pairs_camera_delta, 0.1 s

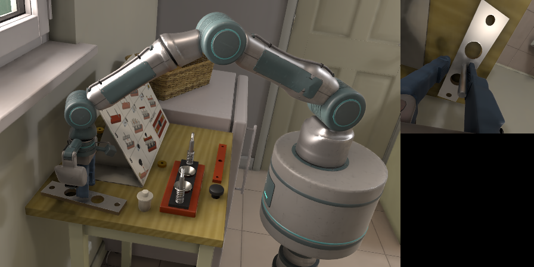R -318 158 1067, -12 87 47, -6 47 -88, 36. Base. Camera 710, 11 -87 -47

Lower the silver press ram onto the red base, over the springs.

position x=+0 y=+0 z=+0 rotation rx=+0.1 ry=-0.2 rz=-0.2 grip=-36 | base forward=+0 left=+0 turn_left=+0.0
